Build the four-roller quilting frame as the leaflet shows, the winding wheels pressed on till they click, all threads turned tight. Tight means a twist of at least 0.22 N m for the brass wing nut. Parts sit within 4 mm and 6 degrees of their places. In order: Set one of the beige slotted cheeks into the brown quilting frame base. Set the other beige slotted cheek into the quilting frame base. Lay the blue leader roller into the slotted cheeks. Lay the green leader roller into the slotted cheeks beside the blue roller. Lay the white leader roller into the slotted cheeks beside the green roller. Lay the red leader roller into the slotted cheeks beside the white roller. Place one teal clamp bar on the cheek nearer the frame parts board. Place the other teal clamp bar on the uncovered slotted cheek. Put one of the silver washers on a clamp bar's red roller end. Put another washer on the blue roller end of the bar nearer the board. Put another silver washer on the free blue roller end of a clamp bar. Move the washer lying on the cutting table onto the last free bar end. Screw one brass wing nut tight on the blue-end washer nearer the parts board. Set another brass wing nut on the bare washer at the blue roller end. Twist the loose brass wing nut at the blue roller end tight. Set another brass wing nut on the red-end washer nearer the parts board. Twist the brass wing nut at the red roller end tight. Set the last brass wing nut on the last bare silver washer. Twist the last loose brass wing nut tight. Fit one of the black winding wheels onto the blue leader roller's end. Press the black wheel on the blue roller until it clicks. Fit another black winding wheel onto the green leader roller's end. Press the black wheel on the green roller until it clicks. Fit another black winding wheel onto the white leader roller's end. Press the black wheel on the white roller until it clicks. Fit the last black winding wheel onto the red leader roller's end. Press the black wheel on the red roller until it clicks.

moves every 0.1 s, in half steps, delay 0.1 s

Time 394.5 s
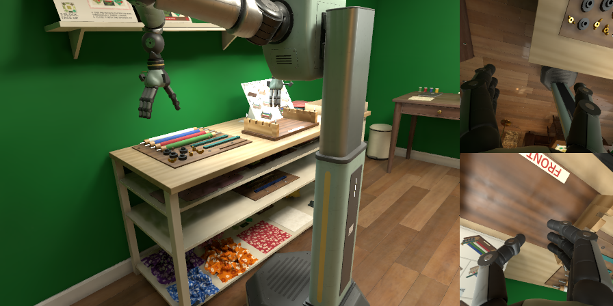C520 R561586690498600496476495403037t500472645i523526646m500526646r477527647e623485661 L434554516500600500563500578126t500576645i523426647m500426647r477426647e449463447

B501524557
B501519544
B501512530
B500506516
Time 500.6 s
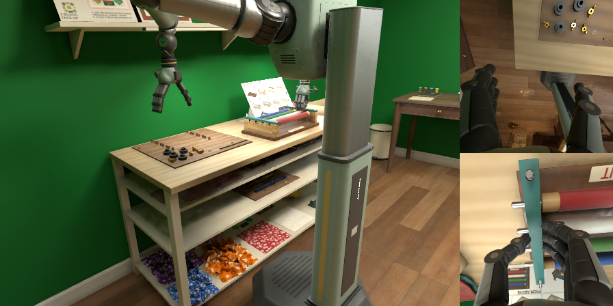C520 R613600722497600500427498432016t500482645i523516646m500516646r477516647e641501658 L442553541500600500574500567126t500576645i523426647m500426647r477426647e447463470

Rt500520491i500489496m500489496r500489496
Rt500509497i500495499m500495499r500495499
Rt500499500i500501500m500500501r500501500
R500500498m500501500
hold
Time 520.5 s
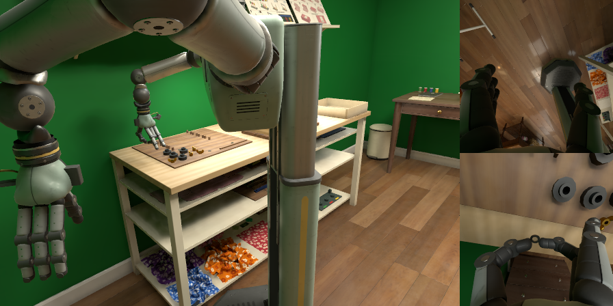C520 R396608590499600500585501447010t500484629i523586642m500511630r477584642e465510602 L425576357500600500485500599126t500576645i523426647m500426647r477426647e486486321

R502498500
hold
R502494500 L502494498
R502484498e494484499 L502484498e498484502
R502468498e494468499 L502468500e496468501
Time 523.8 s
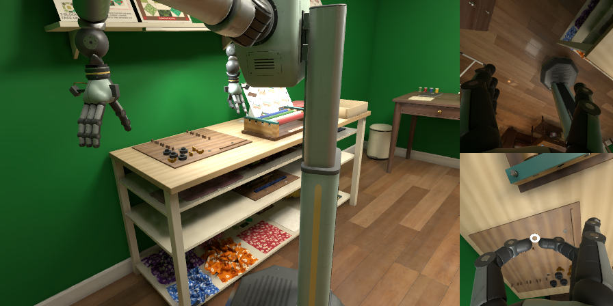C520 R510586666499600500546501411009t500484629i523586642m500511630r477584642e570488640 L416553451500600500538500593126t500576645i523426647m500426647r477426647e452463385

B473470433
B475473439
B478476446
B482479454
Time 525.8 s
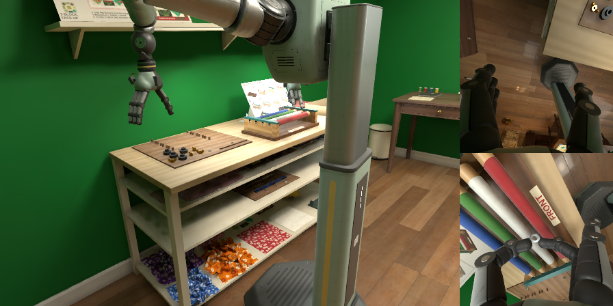C520 R589586681499600500519501402009t500484629i523586642m500511630r477584642e642488635 L432553499500600500563500578126t500576645i523426647m500426647r477426647e448463431

R585506549500504500500
R589506552
R590502555500504500500
R588500554
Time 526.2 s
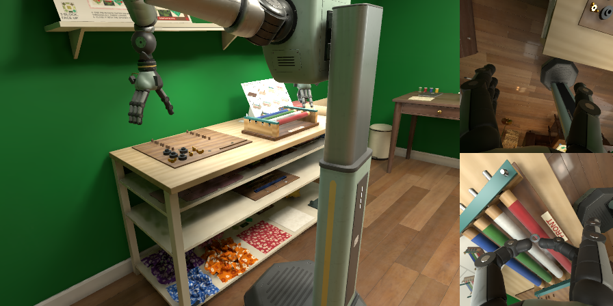C520 R608587693499600500516500401009t500484629i523586642m500511630r477584642e644488634 L433553500500600500563500578126t500576645i523426647m500426647r477426647e448463431

R583500551500502498500
R576500545
R560500534502502498500
R540500523
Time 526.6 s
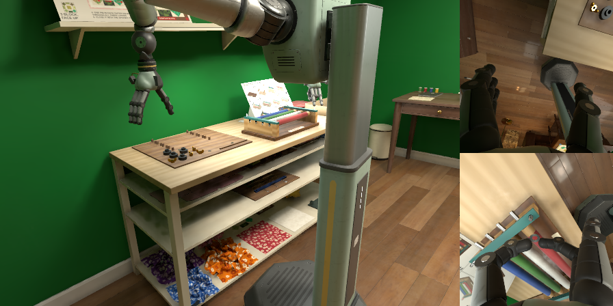C520 R625588704499600499515499401009t500484629i523586642m500511630r477584642e640489636 L433553500500600500563500578126t500576645i523426647m500426647r477426647e448463431

R519502508
R506506499
hold
hold
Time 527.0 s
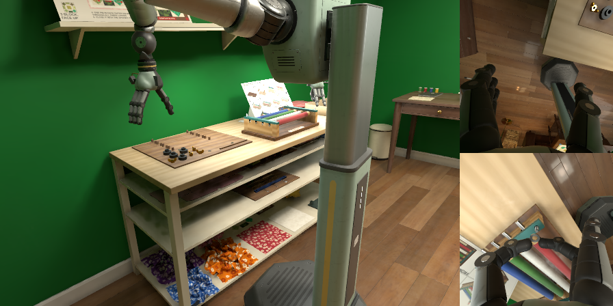C520 R628589706500600500514500401009t500484629i523586642m500511630r477584642e638490637 L433553500500600500563500578126t500576645i523426647m500426647r477426647e448463431

hold
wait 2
R498504498
R495514495
R495522493
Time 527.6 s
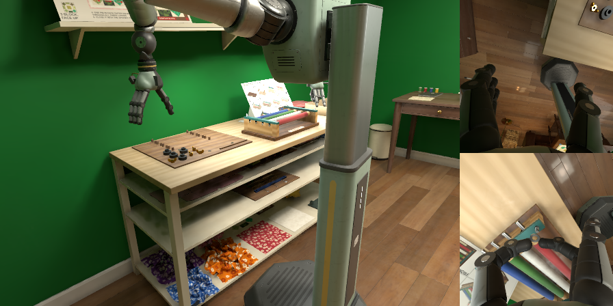C520 R628590706500600500514500401009t500484629i523586642m500511630r477584642e638490637 L433553500500600500563500578126t500576645i523426647m500426647r477426647e448463431

R495524493
R497518495
R499510496500500500500
R499504496
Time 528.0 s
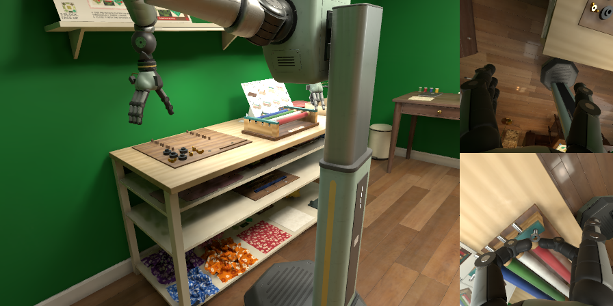C520 R627595705500600500514500401009t500484629i523586642m500511630r477584642e637492638 L433553500500600500563500578126t500576645i523426647m500426647r477426647e448463431

hold
hold
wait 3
R500502498
R503506497
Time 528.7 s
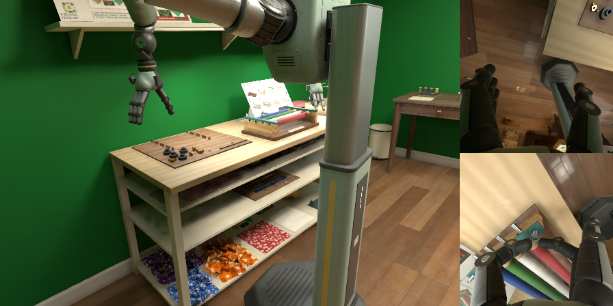C520 R627596705500600500514500401009t500484629i523586642m500511630r477584642e636492638 L433553500500600500563500578126t500576645i523426647m500426647r477426647e448463431

R503508497
R501508496
R501510496
R500510498
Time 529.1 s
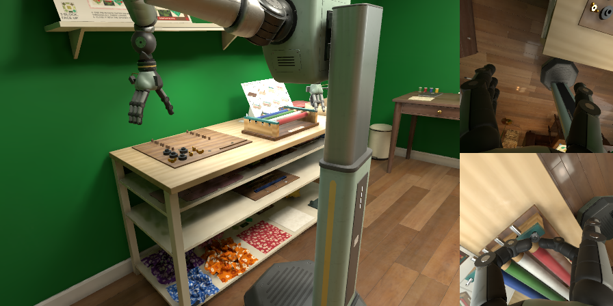C520 R627598705500600500514500401009t500484629i523586642m500511630r477584642e636493638 L433553500500600500563500578126t500576645i523426647m500426647r477426647e448463431

R500506498
R500498498
hold
hold
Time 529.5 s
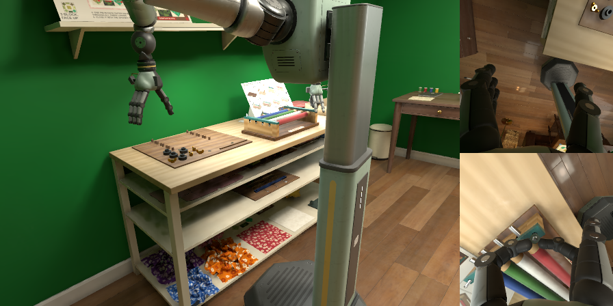C520 R627598705500600500514500401008t500484628i523586642m500510629r477584642e635493639 L432553499500600500563500578126t500576645i523426647m500426647r477426647e448463431

R503498497m500497501r500499500
hold
hold
Rt500502499i500504498m500498500
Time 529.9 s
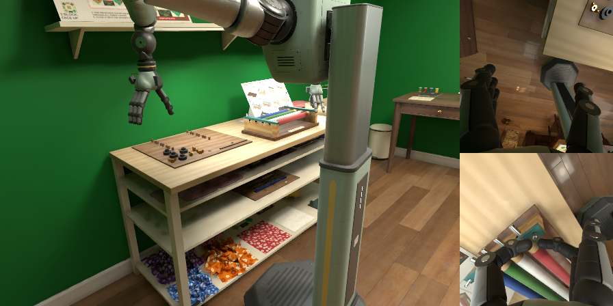C520 R627598705500600500514500401007t500485629i523586642m500509629r477583643e635493638 L433553499500600500563500578126t500576645i523426647m500426647r477426647e448463431

Rt500501500i500501499m500500499
Rt500499500i500499500
Ri500499501m500501500
Rm500502500
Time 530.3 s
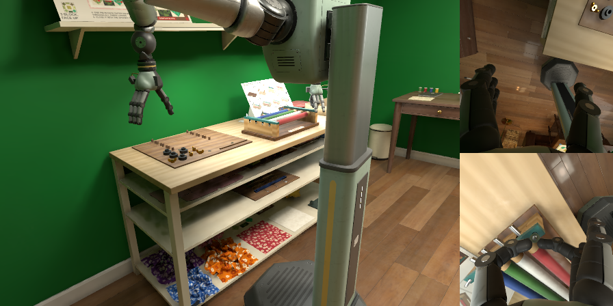C520 R627598705500600500514500401007t500484629i523587641m500509629r477583643e635493638 L433553499500600500563500578126t500576645i523426647m500426647r477426647e448463431

R500496498t500498500i500501500m500503501r500502499
R498488498t500495500i500508495m500508501r500510494
R498480498t500493500i500511492m500510501r500515491
R493464492t500495500r500515490
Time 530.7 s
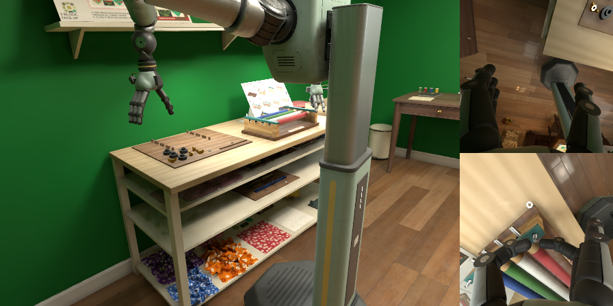C520 R628598705500600500514500401012t500482629i523589640m500512629r477585641e636493638 L433553500500600500563500578126t500576645i523426647m500426647r477426647e448463431

R483450486i500505496m500505501r500510492
R457452470i500504496r500505495
R434464455i500505496
R414480442i500506495r500502498
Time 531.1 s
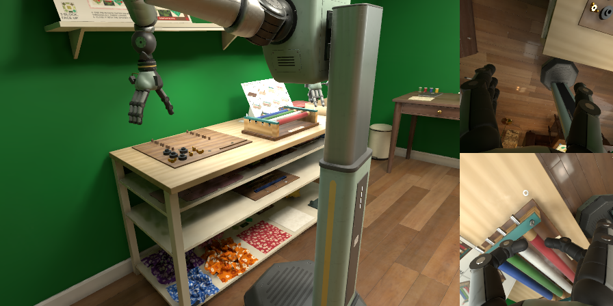C520 R623589702500600500514500401025t500478629i523597634m500520630r477598634e641489636 L433553500500600500563500578126t500576645i523426647m500426647r477426647e448463431

R400490435498498500500m500501500
R396496432
R398500433500498502500
R398500433500498502500
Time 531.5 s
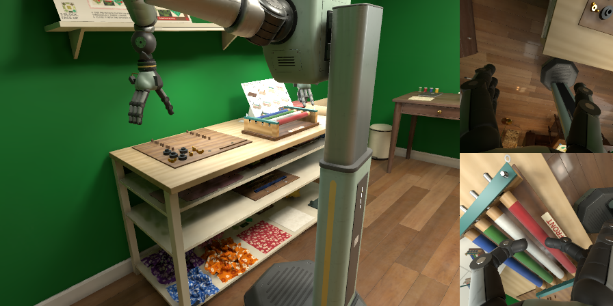C520 R602587689501600500515500401026t500477629i523603629m500521630r477596635e643488634 L433553499500600500563500578126t500576645i523426647m500426647r477426647e448463431

R398498431
R397498430498498500500
R396498432
R398498435500498502500e445506527
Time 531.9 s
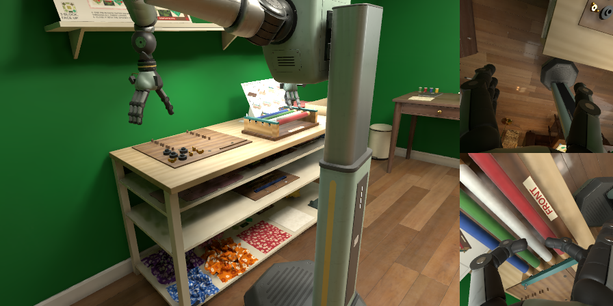C520 R580587675500600500516500401026t500477629i523603629m500521630r477596635e638489637 L433553499500600500563500578126t500576645i523426647m500426647r477426647e448463431

R398498433500498502500e434502529
R397498430
R398500431498498500500
R398500431
